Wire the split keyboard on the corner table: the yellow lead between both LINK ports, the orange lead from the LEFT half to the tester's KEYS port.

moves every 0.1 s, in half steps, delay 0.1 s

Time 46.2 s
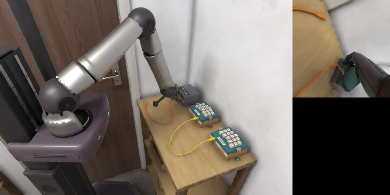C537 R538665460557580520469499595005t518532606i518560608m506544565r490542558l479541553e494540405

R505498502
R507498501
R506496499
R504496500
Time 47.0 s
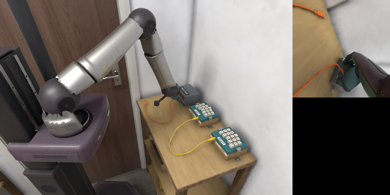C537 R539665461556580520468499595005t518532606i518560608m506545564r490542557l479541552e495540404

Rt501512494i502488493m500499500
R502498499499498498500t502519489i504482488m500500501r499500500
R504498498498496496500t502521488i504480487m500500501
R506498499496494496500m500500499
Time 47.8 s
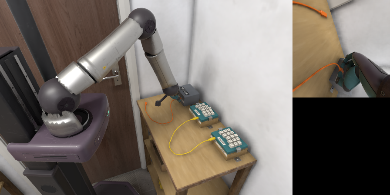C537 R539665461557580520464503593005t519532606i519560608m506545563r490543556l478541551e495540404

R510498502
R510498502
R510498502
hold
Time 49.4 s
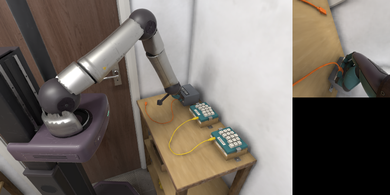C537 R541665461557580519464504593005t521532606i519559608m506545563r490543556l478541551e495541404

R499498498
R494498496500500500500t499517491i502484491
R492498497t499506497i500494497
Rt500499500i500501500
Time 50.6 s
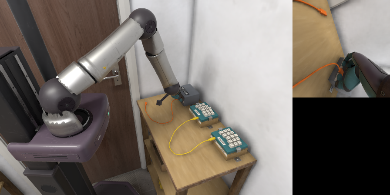C537 R541665461557580519464504593015t518525607i518568607m506543572r490541562l478540556e495541404

Rr500500502
hold
Rr500500501l501500502
R496496497r500499501
R485482496500494500500
R473464496501488502500t500501499r500499501
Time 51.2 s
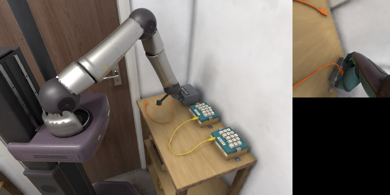C537 R540665461557580519463504593015t517525607i518568607m506544574r490541565l479539559e495540404

R459456498501476502500t500503499i500497499m500500499l500500499
R448460499499466503500t500501500i499500500m499500500l500499500
R442470500499458503500t500503499i500497499m500500499l500500499
R442478500499456503500t500499501i500501501m500500501l500500501
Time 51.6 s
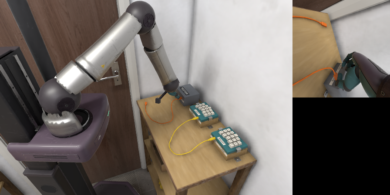C537 R533658462553580528450503586013t518527606i517567607m506544574r490540566l479539559e494535401

R442486500499454503500t500502500i500498500m501500500r500500499l501500500
R443490502499454503500t500499501i500500501m500500501r500500501l500500501
R445494503499454503500
R445496503499456503500t500499500
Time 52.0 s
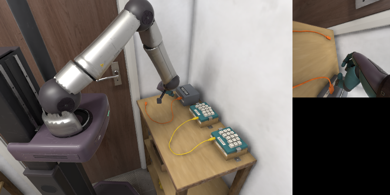C537 R523656463542581540428503569012t518528607i517566608m506543574r490540566l479539560e493532400

R445500503499456503500
R445502503499456503500r500500499
R447504502499456503500
R450506503499456503500
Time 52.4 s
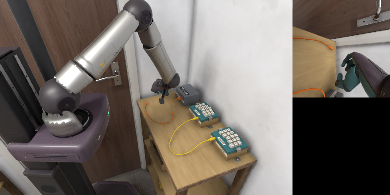C537 R513656464529582550412502548013t517527606i517566608m506543574r490540566l478539560e492533402

R448508504499454503500
R448512504499454503500
R448516504498456501500
R450520503498456501500
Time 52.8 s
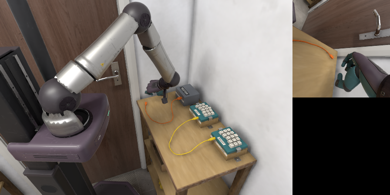C537 R504658465514582555402501522013t517527606i517566608m506543574r490540566l478539560e490536406

R450528503499456503500
R453532504499456503500
R456540502499456503500
R463544503498460501500
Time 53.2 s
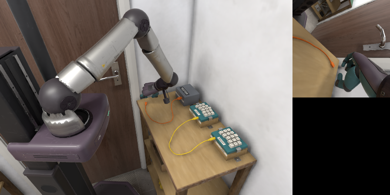C537 R495663466498583556400500496013t517527606i517566608m506543574r490540566l478539560e489542412

R476544501498470501500
R485536501500480500500
R492522497
R496510497500496500500
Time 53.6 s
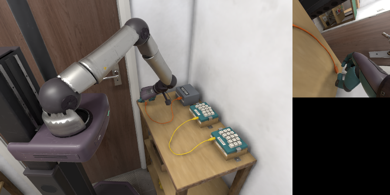C537 R491670466487583554402500478013t517527606i517566608m506543574r490540566l478539560e488550416

hold
hold
hold
R496500500500516500500
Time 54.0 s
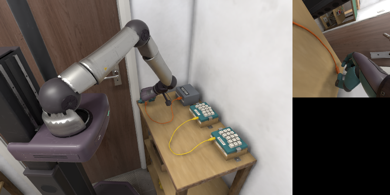C537 R491671466487583554403500477013t517527606i517566608m506543574r490540566l478539560e489552417

R493504499502532499500
R491506500502542499500
R493508499502542499500
R495512498500530500500
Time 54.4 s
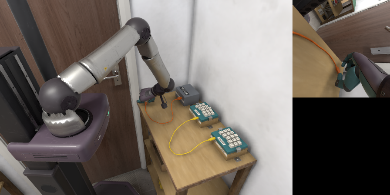C537 R490672466497583556400500495013t517527606i517566608m506543574r490540566l478539560e490550415

R496516497
R496518497
R497518499
R497512499
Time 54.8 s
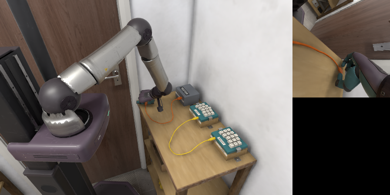C537 R490675466502583556400500505013t517527606i517566608m506543574r490540566l478539560e491550414

R499504498
hold
Rt500505500i500495500
hold
hold
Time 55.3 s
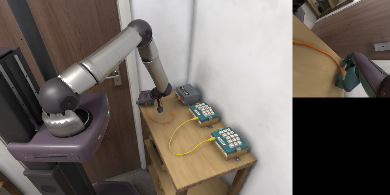C537 R490676466502583556400499505012t517528606i517566608m506543574r490540566l478539560e491551414

Ri500495500
Rt500501500
Rt500498500i500500501
Rt501506497i501493497m500500498r500500499l501500498
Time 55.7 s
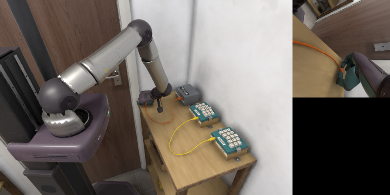C537 R490676466502583556400499505004t517532606i518560607m506543574r490540566l478539560e491551414

Rt502513494i503487494m500500497r500500497l501500497
Rt502515493i503486492m500500497
Rt501511495i502488495m500500497r500500497l501500497
Ri500489495m500500497r500500497
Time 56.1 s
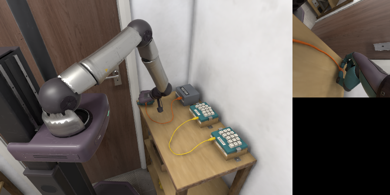C537 R490676466502583556400499505001t518534605i520558607m506543572r490540563l479539557e491551414

Rt501509495i500490495m500500497l501500498
Rt501508496i500492495m500500497r500500497l500500498
Rt501506497i501493497m500500497l500500498
R499500498t501505498i501495498m500500497r500501497l500500498
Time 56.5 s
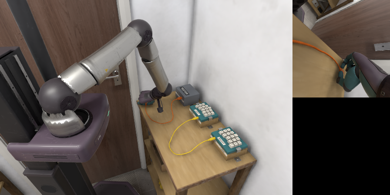C537 R490676466502583556400499505002t518534606i518558607m506544568r490540560l479539555e491551414

R499492498t500504498m500500497l500501498
R501482497t500503498i500496498
R505464493500504500500t500503499m500501498r500501499l500501499
R514452484500512500500i501496498l500501499
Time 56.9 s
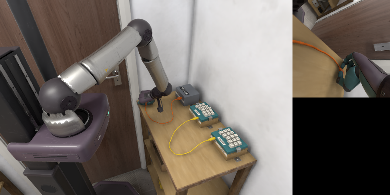C537 R490675466502583556400500505002t518534606i518558608m506544564r490541558l479540552e491550414

R533444468500524500500r499501499
R550446457500536500500t501504498r499501499l500501499
R561454449501542502500t501505498i501494498
R564466445501546502500r500502499
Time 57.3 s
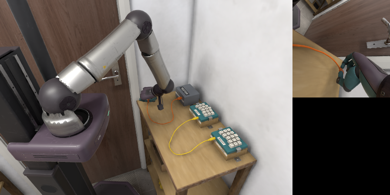C537 R496667462509583555401500517002t518534606i519558608m506545563r490542557l478541551e492541409

R566474444499546503500
R564480445498548501500
R563486448498548501500
R561490449500548500500
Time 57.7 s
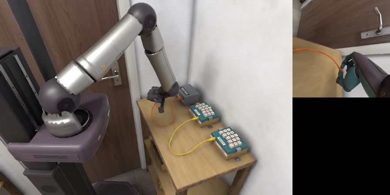C537 R508662452523583550410498543002t518534606i519558608m506545563r490543556l478542551e495535400

R562494451500546500500t500504498i501496498
R564496450500546500500
R565498451501548502500r500500501
R567500450501548502500l500500501
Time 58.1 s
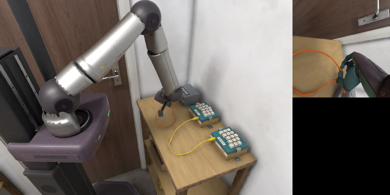C537 R518661445534584543424498564002t518534606i519558608m506545563r490543556l478542551e498533392

R570504449498548501500
R571508450498546501500
R570512456500542500500
R565514465500536500500m500500501r500499500
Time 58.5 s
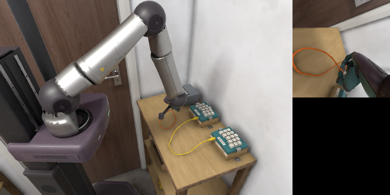C537 R533661435545584530448497586002t518534606i519558608m506545563r490543557l478542552e501533386

R557514476500528500500
R546514485500522500500
R535510494
R525506501
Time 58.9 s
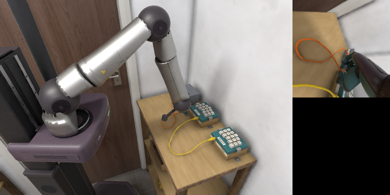C537 R544664430549585521465497594002t518534606i519558608m506545564r490542557l478542552e504536384

R513502500
R504500500
hold
hold
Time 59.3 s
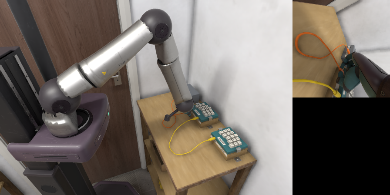C537 R547665430550585520468497595002t518534606i519558608m506545564r490542557l478542552e505538384

hold
R497498499501498497500
R497498499502498495500
R500498500
R503498501
R505498502500498500500
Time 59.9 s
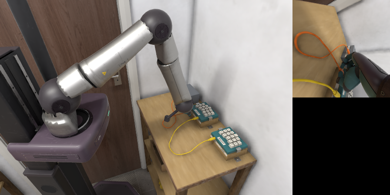C537 R547665430551583520467497594002t518534606i519558608m506545564r490542557l478542552e505538384

R507498501
R507498501
R507498501
hold
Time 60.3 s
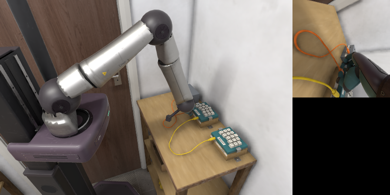C537 R549665430551584521466497594002t518534606i519558608m506545564r490542557l478542552e505539384

R503498501i500495497l501500500
R502498499t500505498i500494497
Rt500506497i501493496m500500499r500501499
Rt500508497i501492496l500500499
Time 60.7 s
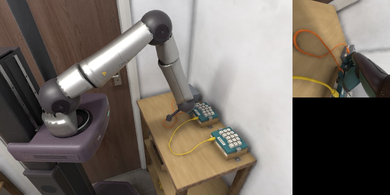C537 R549665431551584521466497594002t518534606i518558608m506545564r490542557l478542552e505539384

Rt501511495i502489494
R502498499501500497500t502517490i504484489m500500501l501500500
R504498498t502521488i504481487
R504498498498500496500i505480486m500501500
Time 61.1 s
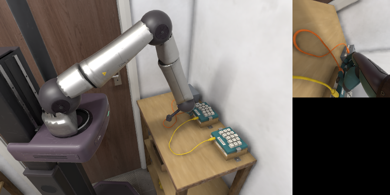C537 R549665431551583521466497594002t519534606i518558608m506545564r490543556l478542551e505539384

R506498499496498497500l499500500
R507498501496496497500t501521487
R509498500496496497500m500500499
R509498500
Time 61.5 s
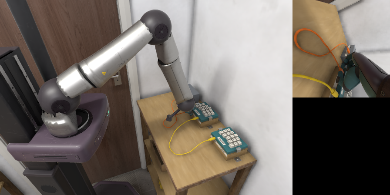C537 R549665431552583520464499593002t519534606i518558608m506545563r490543556l478542551e505539385

R510498502
R512498501
hold
R510498502500500500500
hold
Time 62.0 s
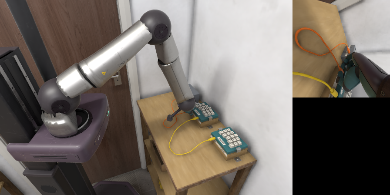C537 R550665431552583520464500593002t519534606i518558608m506545563r490543556l477542551e505539385

hold
hold
R512498501
hold
R514498502
